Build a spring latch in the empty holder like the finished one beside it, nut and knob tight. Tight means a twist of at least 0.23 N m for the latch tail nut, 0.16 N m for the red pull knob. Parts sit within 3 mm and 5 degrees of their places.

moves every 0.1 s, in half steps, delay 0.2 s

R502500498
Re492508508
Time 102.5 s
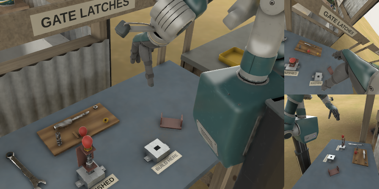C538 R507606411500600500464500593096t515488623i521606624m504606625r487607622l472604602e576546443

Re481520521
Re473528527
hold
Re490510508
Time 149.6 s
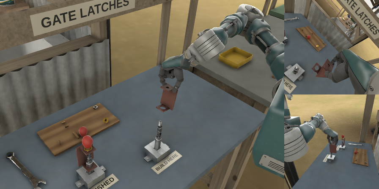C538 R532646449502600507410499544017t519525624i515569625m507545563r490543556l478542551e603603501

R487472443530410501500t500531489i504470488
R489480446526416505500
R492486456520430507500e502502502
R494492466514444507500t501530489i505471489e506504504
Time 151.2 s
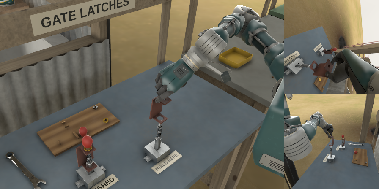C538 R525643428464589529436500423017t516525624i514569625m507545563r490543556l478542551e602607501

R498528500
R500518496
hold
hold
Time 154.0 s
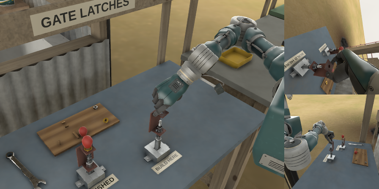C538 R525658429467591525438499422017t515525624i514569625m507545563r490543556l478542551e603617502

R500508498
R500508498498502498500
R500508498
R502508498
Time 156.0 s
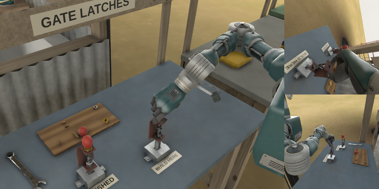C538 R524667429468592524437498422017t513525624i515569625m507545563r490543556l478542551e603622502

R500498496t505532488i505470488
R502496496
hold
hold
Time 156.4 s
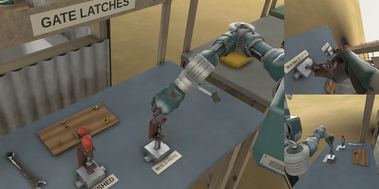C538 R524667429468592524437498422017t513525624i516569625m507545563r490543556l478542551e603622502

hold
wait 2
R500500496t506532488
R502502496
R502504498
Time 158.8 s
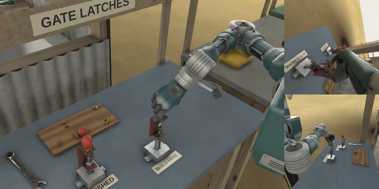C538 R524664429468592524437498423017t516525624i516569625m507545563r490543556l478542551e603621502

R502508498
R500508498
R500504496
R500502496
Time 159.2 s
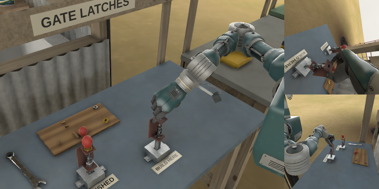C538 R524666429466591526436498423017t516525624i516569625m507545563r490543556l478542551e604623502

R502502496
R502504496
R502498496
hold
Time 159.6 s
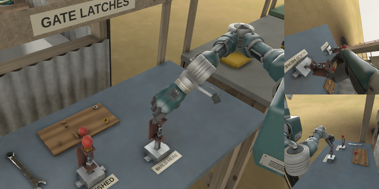C538 R524667429466591526436498423017t516525624i516569625m507545563r490543556l478542551e603623502

R500498498
hold
hold
hold
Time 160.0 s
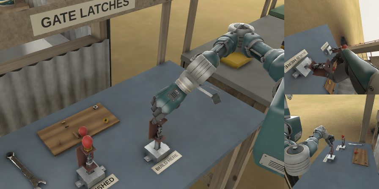C538 R524667429467591526436498423017t516525624i516569625m507545563r490543556l478542551e604623502

hold
R500498496
R500500496
R500502496
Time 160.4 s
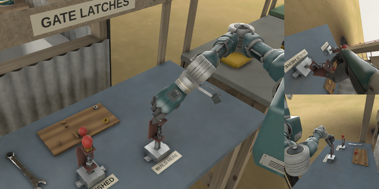C538 R524667429466591526436498423017t516525624i516569625m507545563r490543556l478542551e603623502

R500504498500502500500
R500506498
R500508498
R500508498
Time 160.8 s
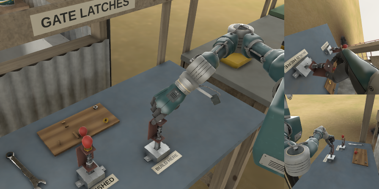C538 R524668429467591526435498424017t516525624i516569625m507545563r490543556l478542551e603624501

R500508498
R500508498
R500510498
R500508498
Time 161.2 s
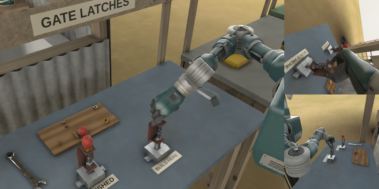C538 R524670430467591526435498424017t516525624i516569625m507545563r490543556l478542551e604625501

R500504498
R500502498
R500502498
hold
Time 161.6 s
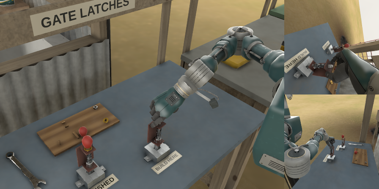C538 R523672430467591526435498424017t517525624i516569625m507545563r490543556l478542551e604626501

R502500496
R502502496
hold
R502498496
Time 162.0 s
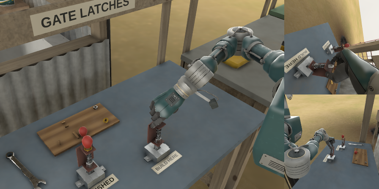C538 R523673430467591526435498424017t516525624i516569625m507545563r490543556l478542551e604627501

hold
R500498498
hold
hold
hold
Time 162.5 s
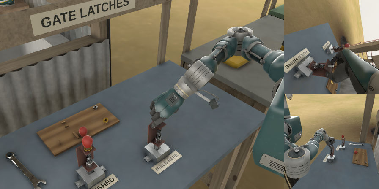C538 R523673430467591526435498424017t516525624i516569625m507545563r490543556l478542551e604626501

R502498496
R506500492
R509500488
R511500485
R509500488500498500500
R504498494
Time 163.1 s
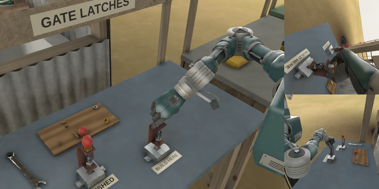C538 R525673429467591526435498424017t516525624i516569625m507545563r490543556l478542551e603627501

R498498500
R490498506
R486498511
R492496508
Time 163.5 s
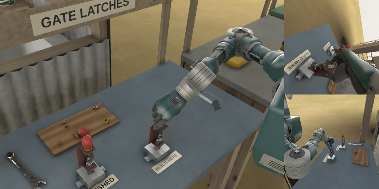C538 R525673428467591525436498423017t517525624i516569625m507545563r490543556l478542551e604627501

R498496502
R500498496500500502500
R500498496
hold
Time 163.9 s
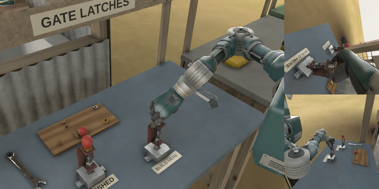C538 R523673430467591525436498423017t517525624i516569625m507545563r490543556l478542551e604627501

R502500498t502525492i502477492
Rt501509498i501492498
R500500496500502500500t500499500i500501500
R500498496i501501500
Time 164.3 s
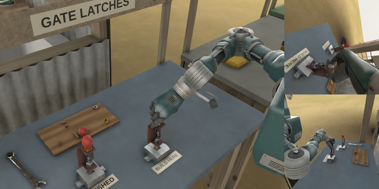C538 R523673430466591525436497423018t517524624i515570625m507545563r490543556l478542551e605627501

R500494496t499498500i500501500
R502476496t500498500i501502500
R502456496500498500500t499494500i500505500m500500502r500499501l500499501
R502448498t499490500i499509500m500499506r500500503
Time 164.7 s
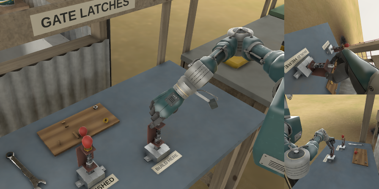C538 R523671430466591525435497424021t517522624i516572625m507545563r490543556l478542551e604626501

R502452498t499492500i499507500r500499505l501498505
R502472496t499496500i499504500m500500506r500497505l501499504
R500490496m499500506r500498506l501499506
hold
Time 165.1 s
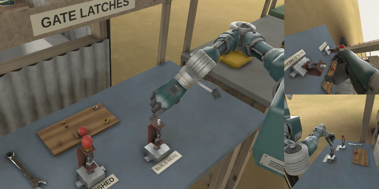C538 R523662430466591525436497423034t516513624i516580626m507544569r490542561l478540555e604621502

Rr500500502l500499503
Rm500500501r500500501l500500501
Rt500498500i500504500
Rt500490501i500512501r500500501
Rt500481500i500517500
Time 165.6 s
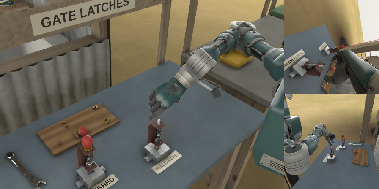C538 R523662430466591525436497423035t515513624i515581626m506544574r490540565l478539559e604621502

Rt500480499i500520498l501500501
Rt500485497i500514497r500500501
Rt500492498
hold
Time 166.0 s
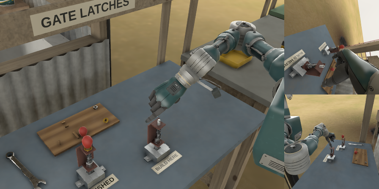C538 R523662430466591525436497423067t515491624i515604624m506544574r490540566l479539559e604621502

hold
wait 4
R488506507502512500500t500509502i500497501
R475514515502524500500t500514502i500491501
R465520520500530500500t500515500i500489500
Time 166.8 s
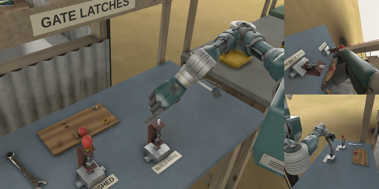C538 R523662430466591525435497424070t515488623i515602625m506544574r490540566l479539560e603621502

R465520522500532500500t500512495i500491497
R463520524502536500500t500510489i500492491e469512487
R463522524502536500500t501511484i501489484e465512484
R461522524502536500500t501510487i501489485e465512484
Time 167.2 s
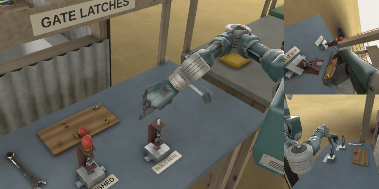C538 R516666436473591532420498441045t515506622i515589624m506544574r490540566l479539560e597624499

R461524526502536500500t500508492i501490490
R459524526502536500500t500504497i500497497
R459524526502536500500t500504499i500497500
R459524524502536500500t500503499i500498499r500500499
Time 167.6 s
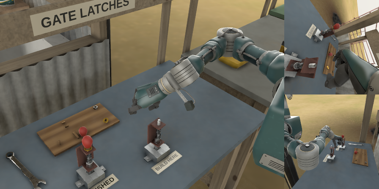C538 R508671442484590539407498464026t516518607i516575608m506544574r490540566l479539560e589627496

R459524526502536500500t500501500i500498500r500499500
R459524526502538500500t500501499i500498499r500500499
R459526526502538500500t501504499i501494498m500500498r500500498l500500498
R459526528502538500500t500499500i500499500m500500501r500501500l499500500e461510470
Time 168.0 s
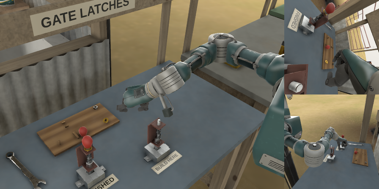C538 R499677449495590543400499491022t516520606i517573607m506544574r490540566l479539560e581631490

R459526528502536500500t500500501i500502501m500500501r500500501l500500501
R459526528502536500500l500500501
R459528528502536500500
R459528528502536500500
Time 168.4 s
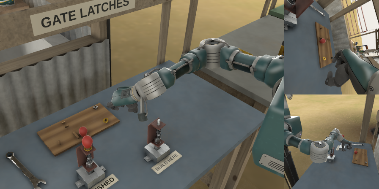C538 R491683455508590543402500519021t516521606i517572607m506544574r490540566l478539560e573634483

R459530526502536500500
R461530526502536500500
R463532526502534500500
R463534526500532500500
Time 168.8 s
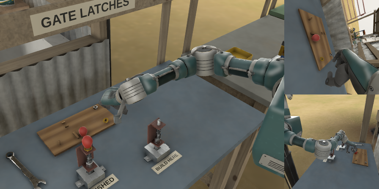C538 R482689462520589540411500545021t516522607i517573608m506544574r490540566l478539560e564638474

R465536524500530500500
R477538517502522500500
R486536509502514500500
R496522504
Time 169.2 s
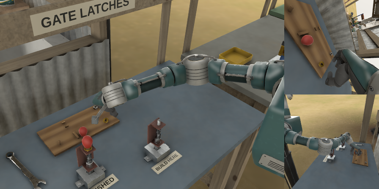C538 R475697467530589534424501565021t516522607i517573608m506544574r490540566l478539560e557641462

R500506500500502502500
hold
hold
R502502496
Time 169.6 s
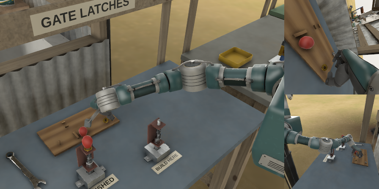C538 R474701468531589533427500568021t516522607i517573608m506544574r490540566l478539560e556642460

R502506496500498500500
R500510494500496500500
R500510494e498498496
R502508492500498502500
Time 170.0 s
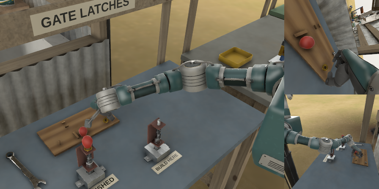C538 R474702468531589534426500567021t516522607i517573608m506544574r490540566l478539560e556643460

R502506492500498502500
R504510494500496500500
R502510496
R502508498
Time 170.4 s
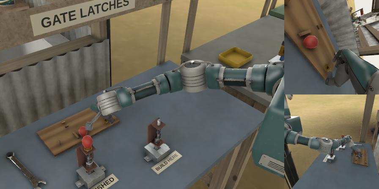C538 R474704467530589534425500566021t516522607i517573608m506544574r490540566l478539560e557643460

R502508498
R504508500
R504506502
R504506502
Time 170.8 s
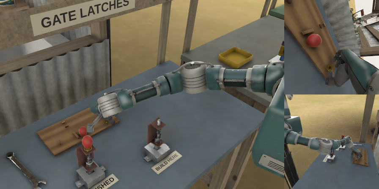C538 R474706467529589534424500565021t516522607i517573608m506544574r490540566l478539560e557644460

R504506502
R504506500
hold
hold
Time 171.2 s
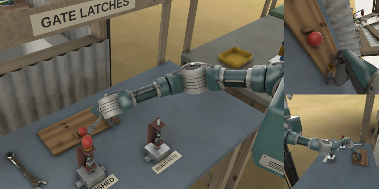C538 R475708468529589534424500565021t516522607i517573608m506544574r490540566l478539560e557645460

R502498498
hold
Rt501505500i500495500
hold
Ri501495500
Ri500495500
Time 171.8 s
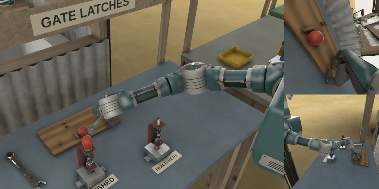C538 R475708468529589534424500565016t517525607i517569608m506544574r490540566l478539560e557645460

Rt500501500i501495500
Rt500502500i500495500
Rt500503500i500495500
Rt500504500i500495500
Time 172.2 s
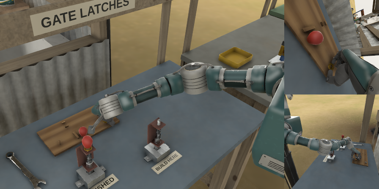C538 R475708468529589534424500565011t517527607i518564608m506544574r490540566l478539560e557645460

Rt500500499i500499499
Rt501502498i501497498m500500498r500500498l501500498
Rm500500497r500500497
Rt501504498i501496498m500500497l501500497
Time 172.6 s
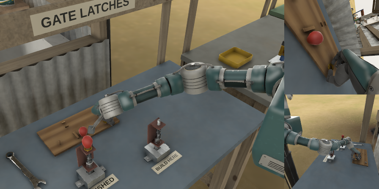C538 R475708468529589534424500565010t517528606i518562608m506544574r490540566l479539559e557645460

Rt500503499m500500497r500500497
Rm500500497r500500497l500500497
Rm500500497r500500497
R504488498500498500500m500500497r500500497l500500498
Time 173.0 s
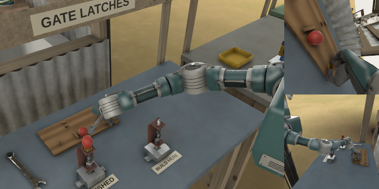C538 R475708468529589534424500565009t518529607i518563608m506544570r490540562l479539556e557645460

R508466494498496502500m500500497l500501498
R516450489496494504500
R525448481496490504500m500501498r500501499
R535452476494486504500
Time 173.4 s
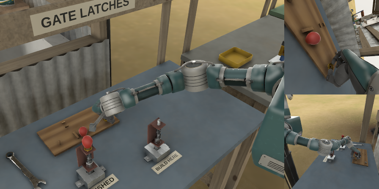C538 R476702467527590534422500563009t518530607i518563608m506544566r490540559l479540553e560643465

R539456472492484504500r499501499l500501499e532484549
R541456470490482504500e534484546
R543458468490482504500e534486542
R543460468490482504500r500501499
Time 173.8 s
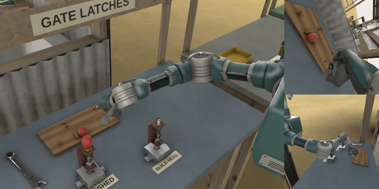C538 R484693461520593532415500553009t518530607i518563608m506545565r490541558l478541553e567640476

R543462468490482504500
R543462468490480504500
R545462468488480505500
R544462466488480505500
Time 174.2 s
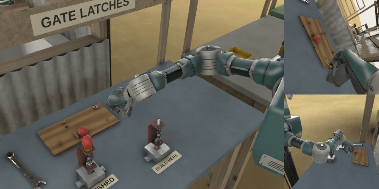C538 R493685455512596527409500541009t518530607i518563608m506545565r490542557l478541552e575638484

R544464466488480503500
R544466466488480503500e533488526
R544466466488480503500
R545466468488480501500
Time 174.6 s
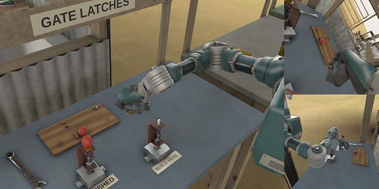C538 R502677448505598520404499527009t518530607i518563608m506545565r490542557l478541552e582636490

R547468468488480501500
R546470466488478501500
R546470464488478501500
R544472466488480501500
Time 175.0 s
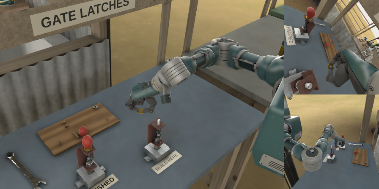C538 R511670441501599512401500511009t518530607i518563608m506545565r490542557l478541552e589635494

R544478466488480501500
R541490470488482499500e531496515
R533504474490484498500
R519510483494490498500
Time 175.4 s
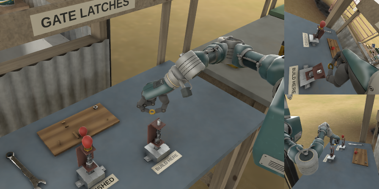C538 R520666434500600503400500497009t518530607i518563608m506545565r490542557l478541552e595634497

R508508490
hold
R502500496500500500500
hold
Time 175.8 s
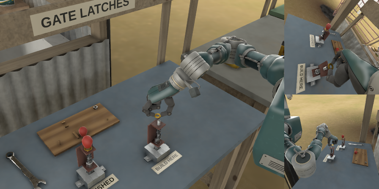C538 R523667431500600500400500492009t518530607i518563608m506545565r490542557l478541552e597635498

R502500496
R504502494
R506506492
R508506490
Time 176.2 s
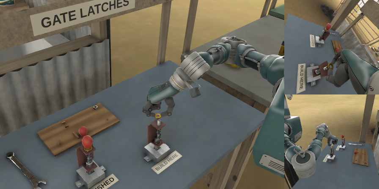C538 R523668431500600500400500492009t518530607i518563608m506545565r490542557l478541552e597635498

R506506490
R504508492
R502508496
R502506496
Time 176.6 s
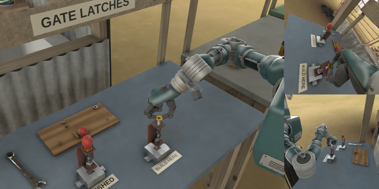C538 R524669430500600500400500492009t518530607i518563608m506545565r490542557l478541552e597636497

R502504498
R500504498
R500504498
R500506496
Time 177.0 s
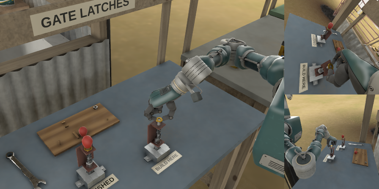C538 R525670430500600500400500492009t518530607i518563608m506545565r490542557l478541552e598637497

R502508496
R502508496
R502510498
R500510498
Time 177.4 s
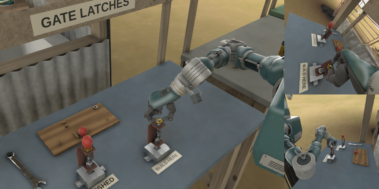C538 R525672430500600500400500492009t518530607i518563608m506545565r490542557l478541552e598638497

R500510498
R500508496
R502508496t498502498
R502506496
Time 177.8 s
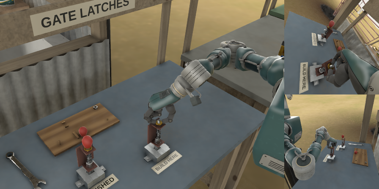C538 R525674430500600500400500492009t518530607i518563608m506545565r490542557l478541552e599639497

hold
hold
hold
Rt500501500i500497499
